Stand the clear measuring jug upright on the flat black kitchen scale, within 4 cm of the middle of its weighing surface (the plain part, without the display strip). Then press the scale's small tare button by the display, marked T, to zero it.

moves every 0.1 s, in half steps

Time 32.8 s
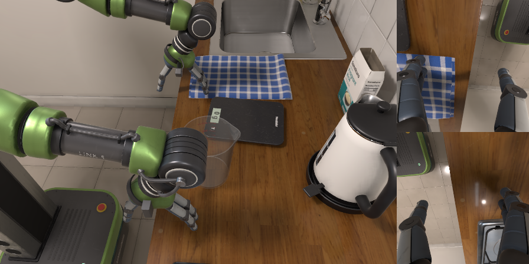C548 R470646317500600500600500492126t500425646i512574647m488574647e406560322 L478646427500600500400500508126t500575645i512426647m488426647e414560432

R496498500 L496498500
Rt500498499i500503499m500503499
Rt500490495i500510495m500510495
Rt500480488i500520488m500520488
Rt500476483i500525484m500525484
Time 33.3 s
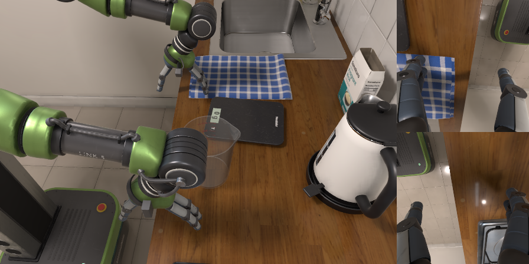C548 R469646317500600500600500492126t500413639i512586640m488586640e406560322 L478646427500600500400500508126t500575645i512426647m488426647e414560432

Rt500480485i500521485m500521485
Ri500512491m500512491
hold
hold
R498496499501502498500i500501499m500501499
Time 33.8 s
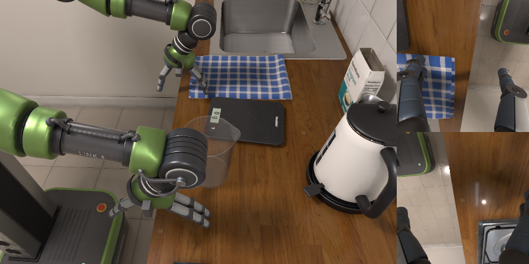C548 R469646317500600500600500492126t500397627i512602629m488602629e406560322 L478646427500600500400500508126t500575645i512426647m488426647e414560432

R504496500506506491500
R510494502514514482500
R514486508522526472500
R514478519528538466500
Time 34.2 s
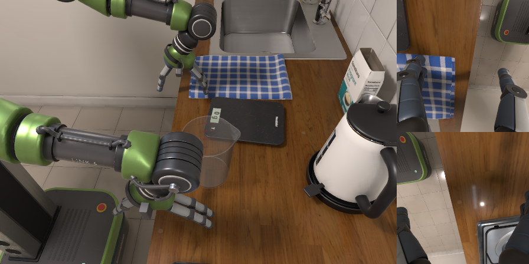C548 R471646318506600505599494487126t500397627i512602629m488602629e401564321 L478646427500600500400500508126t500575645i512426647m488426647e414560432

R510464534531550465500
R505454552533558466500
R501440567535562471500
R500432577536562473500
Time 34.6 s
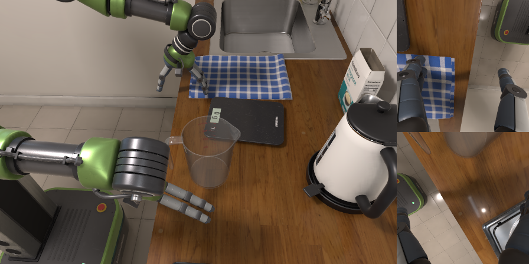C548 R474638326533593517585479452126t500397627i512602629m488602629e385575320 L478646427500600500400500508126t500575645i512426647m488426647e414560432

R500422582538560474500
R501418580539560472500
R506418573539560472500
R508420566538562474500
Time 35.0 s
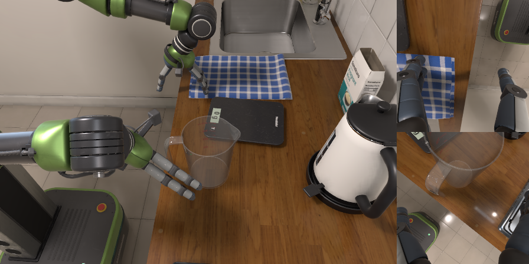C548 R475624340554582521558482420126t500397627i512602629m488602629e369582324 L478646427500600500400500508126t500575645i512426647m488426647e414559432

R512428556537560476500
R514436546535556477500
R512450535529546481500
R508462523522534487500
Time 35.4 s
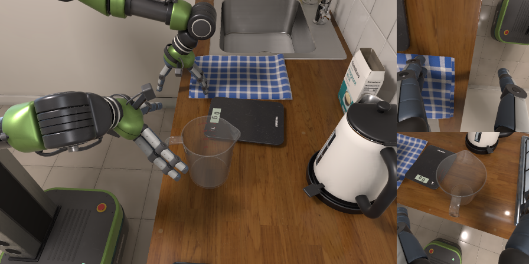C548 R478612348570570515525495403126t500397627i512602629m488602629e358585326 L478646427500600500400500508126t500575645i512426647m488426647e414559432

R504478512514520493500
hold
hold
hold
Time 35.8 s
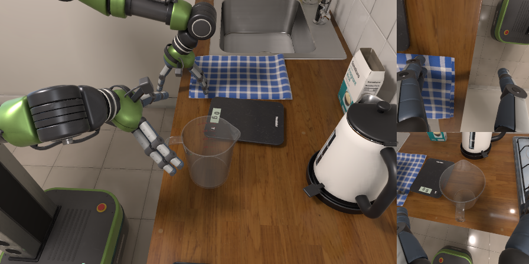C548 R479610350573567512517500401126t500397627i512602629m488602629e356586327 L478646427500600500400500508126t500575645i512426647m488426647e414559432

hold
hold
R496498500
R494498500
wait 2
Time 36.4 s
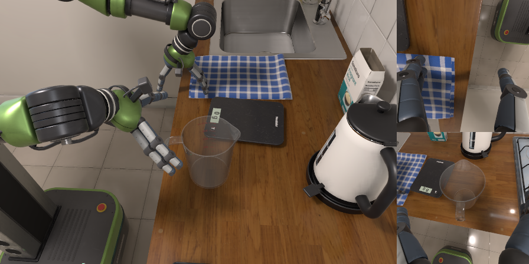C548 R479610350573567513517500401126t500397627i512602629m488602629e355586327 L478646427500600500400500508126t500575645i512426647m488426647e414559432

hold
R521516506t500505503i500495503m500495503
R547534512t500513509i500487508m500487508
R569550516t500513509i500487508m500487508
R574556514t500512509i500487508m500487508
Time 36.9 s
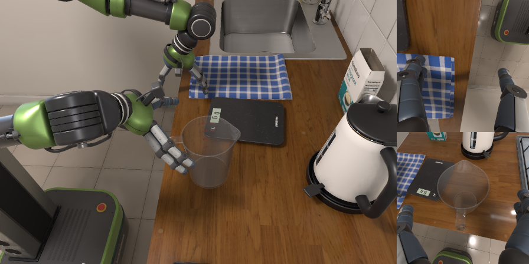C548 R484613351573567513517500401126t500405632i512594634m488594634e361584327 L477646427500600500400500508126t500575645i512426647m488426647e414559432

R560548511t500512508i500489507m500489507
R540534507t500512508i500488508m500488508
R517518505t500513507i500490507m500490507
R506506502t500511505i500490506m500490506
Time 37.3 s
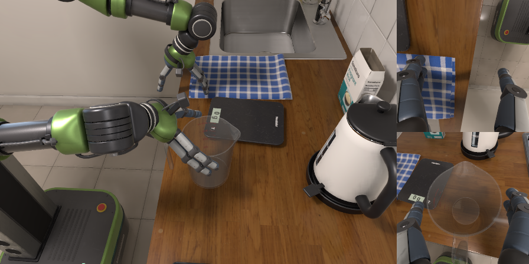C548 R494622353573567513517500401126t500419642i512581642m488581642e369582327 L478646427500600500400500508126t500575645i512426647m488426647e414560432

R500502500t500511502i500488503m500488503
Rt500512501i500487502m500487502
R500500500t500512500i500488500m500488500
R500500500t500512500i500496500m500489500
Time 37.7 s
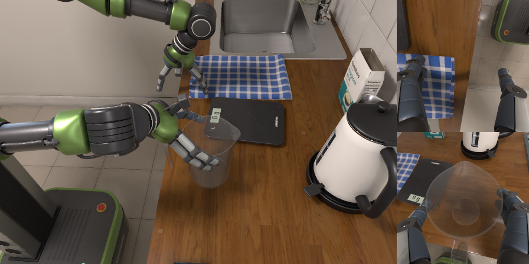C548 R495622353573567513517500401117t500433646i512567647m488567647e370582327 L477646427500600500400500508126t500575645i512426647m488426647e414560432

Rt500501500i500500501m500497500
Rt500506502i500494502m500496502
Rt500512503i500487503m500490503
Rt500519503i500483503m500486503
Ri500485503m500486503
R500494500t500518502i500484502m500485502
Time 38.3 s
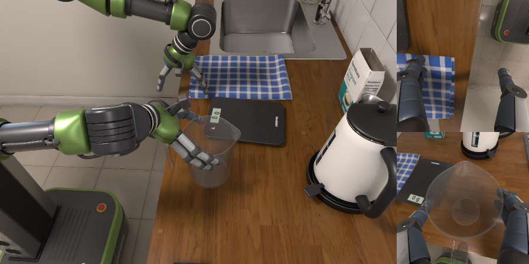C548 R495623353573567513517500401111t500437646i512566647m488564647e370582327 L478646427500600500400500508126t500575645i512426647m488426647e414560432

R501474503
R506450511
R526438538501502498500
R546442570500506500500
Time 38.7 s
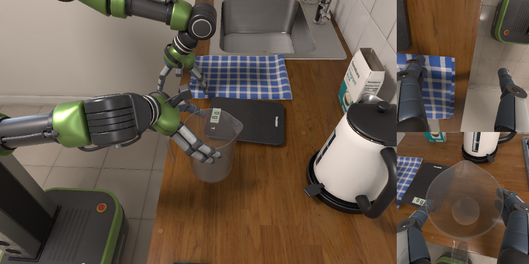C548 R497616355573567512517500401110t500438646i512566646m488564647e372581328 L478646427500600500400500508126t500575645i512426647m488426647e414560432

R564462594500510500500
R572480606500514500500 L497498501
R576492612500516500500
R576496612501516498500
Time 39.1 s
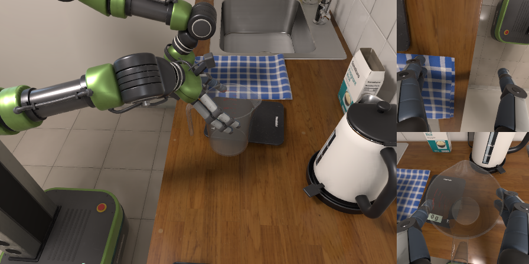C548 R509612372574567507509500400110t500438646i512566646m488564647e384575335 L478646427500600500400500508126t500575645i512426647m488426647e414559432

R574498611501514498500
R570500605501512498500
R560502588500508500500
R545504567500506500500
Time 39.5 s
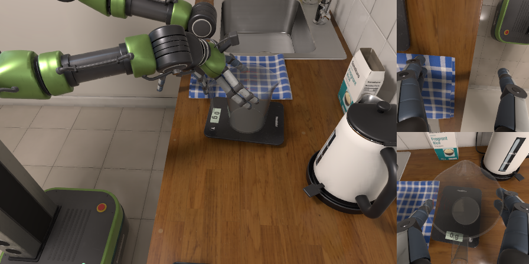C548 R522613390574567501501500400110t500438646i512566646m488564647e399564346 L478646428500600500400500508126t500575645i512426647m488426647e414560432

R524504537
hold
hold
hold
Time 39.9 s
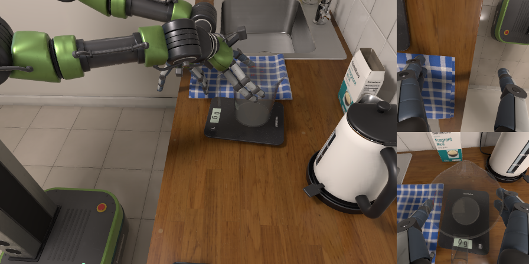C548 R526614395574567500500500400110t500438646i512566646m488564647e404558350 L478646428500600500400500508126t500575645i512426647m488426647e414560432

hold
hold
hold
R497494497
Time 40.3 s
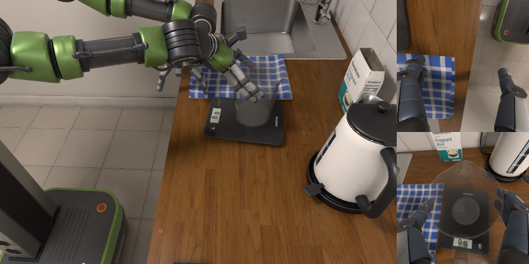C548 R526614395574567500500500400110t500438646i512566646m488564647e404558349 L478646428500600500400500508126t500575645i512426647m488426647e414560432

hold
hold
hold
R494506498
R493514497
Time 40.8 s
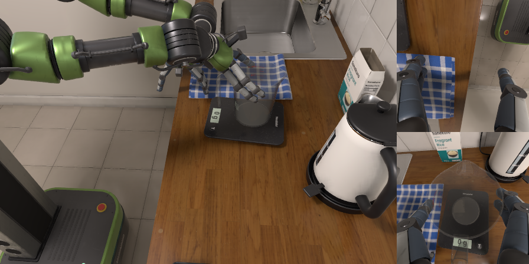C548 R526614395574567500500500400110t500438646i512566646m488564647e404558349 L478646428500600500400500508126t500575645i512426647m488426647e414560432

R493520497
R494518498
R496512499
R496506499 L496496499
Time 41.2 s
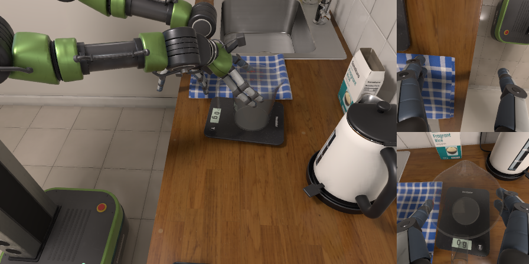C548 R526617395574567500500500400110t500438646i512566646m488564647e405557350 L478646428500600500400500508126t500575645i512426647m488426647e414560432

hold
R494498498
R494498498
hold
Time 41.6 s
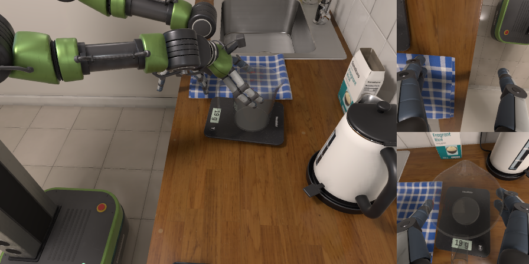C548 R526618395574567500500500400110t500438646i512566646m488564647e405557350 L478646428500600500400500508126t500575645i512426647m488426647e414560432

hold
Rt500513502i500487502m500488502
R494496498t500504501i500496501m500496501
Rt500499500i500501500m500501500
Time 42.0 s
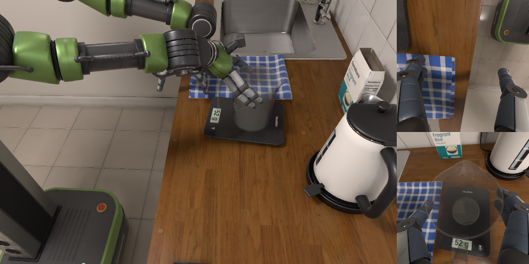C548 R526618395574567500500500400111t500437646i512566646m488564647e405557350 L478646428500600500400500508126t500575645i512426647m488426647e414560432

R490494498t500498500i500502500m500502500
R473484498t500497500i500503500m500503500
R453474494t500496500i500504500m500504500
R425462483498498499500t500487499i500511498m500511498
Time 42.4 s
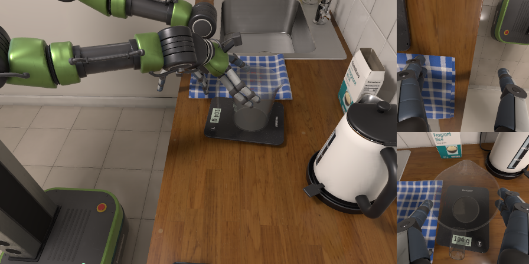C548 R522616395574567500500500400118t500434645i512570646m488568647e400562348 L478646428500600500400500508126t500575645i512426647m488426647e414560432

R404456466494496500500t500482495i500515494m500516494
R392464447490494498500i500511495m500512495
R395476428486492499500
R410502411481490499500
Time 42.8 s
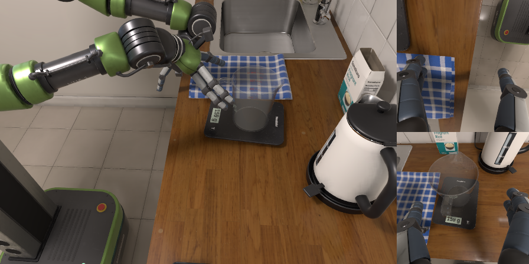C548 R508610389575567500503496400126t500418641i512582642m488581642e382576342 L478646428500600500400500508126t500575645i512426647m488426647e414560432

R429524401477486498500
R455554401475486497500
R478574408477486498500
R507592428479488498500
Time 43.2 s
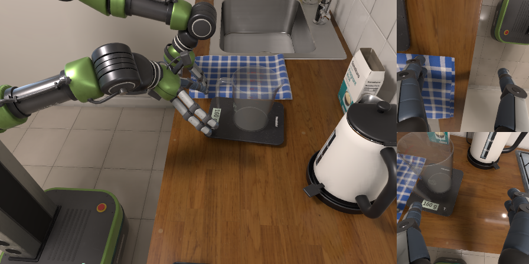C548 R496617371576565497511482402126t500416641i512583641m488583641e371581335 L478646427500600500400500508126t500575645i512426647m488426647e414559432

R529598449483492500500
R537586472489494500500
R535564488
R521538495
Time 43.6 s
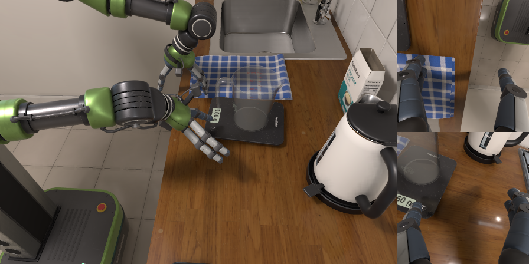C548 R502633364576565495516474405126t500416641i512583641m488583641e378579334 L478646427500600500400500508126t500575645i512426647m488426647e414559432

hold
hold
hold
hold
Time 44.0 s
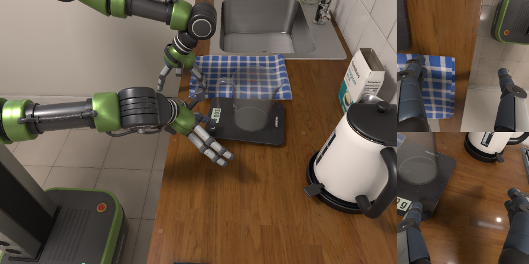C548 R503635364576565495516474405126t500416641i512583641m488583641e379578334 L478646427500600500400500508126t500575645i512426647m488426647e414560432

hold
hold
R499498502
R501500503
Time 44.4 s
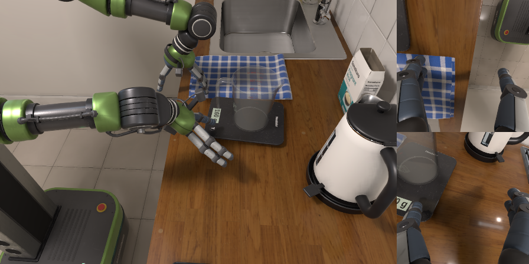C548 R503635364576565495516474405126t500416641i512583641m488583641e379578334 L478646427500600500400500508126t500575645i512426647m488426647e414559432

hold
hold
hold
R498512499
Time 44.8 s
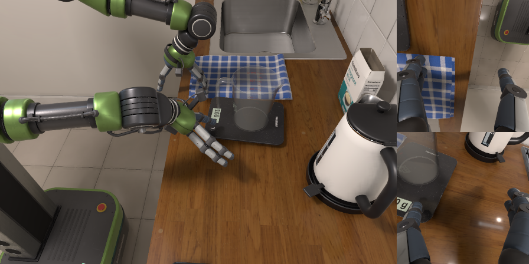C548 R504635364576565495516474405126t500416641i512583641m488583641e380578335 L478646427500600500400500508126t500575645i512426647m488426647e414559432

R498526499
R498534499
R498530499
R498522499
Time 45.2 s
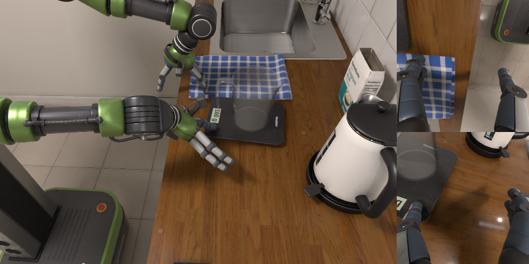C548 R504641364576565495516474405126t500416641i512583641m488583641e381577335 L478646427500600500400500508126t500575645i512426647m488426647e414559432

R496516499
hold
R496506499
hold
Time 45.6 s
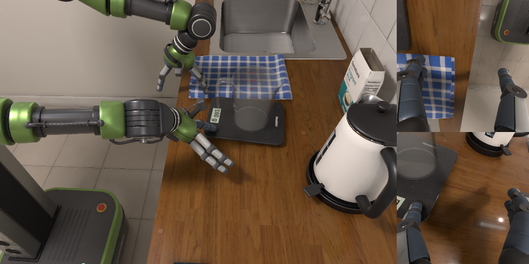C548 R504642364576565495515475404126t500416640i512583641m488583641e382576335 L478646427500600500400500508126t500575645i512426647m488426647e414559432

hold
R496480499t500501500
R492454499496500500500
R469428496
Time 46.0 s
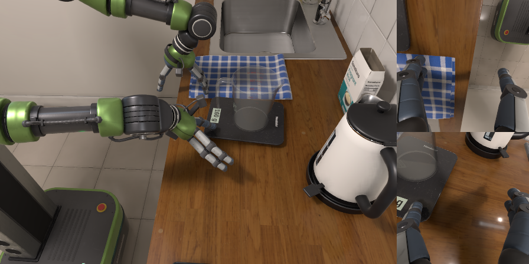C548 R503638364576565495516474405126t500417640i512583641m488583641e381577335 L478646427500600500400500508126t500575645i512426647m488426647e414559432

R443412492
R415418486t500499500
R403428483
R410446484
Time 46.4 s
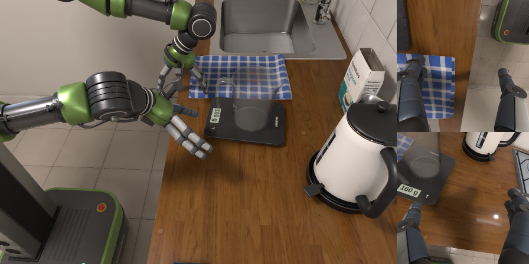C548 R489624362576565495516473405126t500416640i512583641m488583641e367583332 L478646427500600500400500508126t500575645i512426647m488426647e414560432

R430460487
R458476492
hold
hold
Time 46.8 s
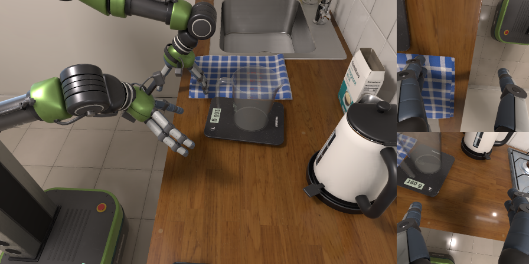C548 R483620361576565494516473405126t500416640i512583641m488583641e358585331 L478646427500600500400500508126t500575645i512426647m488426647e415559432

hold
hold
hold
hold
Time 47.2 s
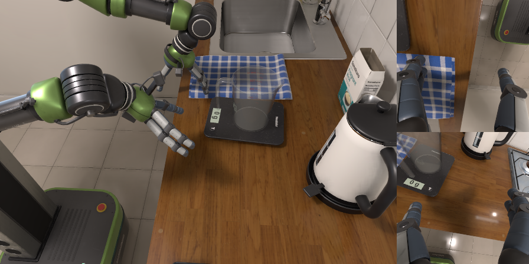C548 R483621361576565494516473405126t500416640i512583641m488583641e358585331 L478646427500600500400500508126t500575645i512426647m488426647e414559432

hold
R496500500
hold
hold
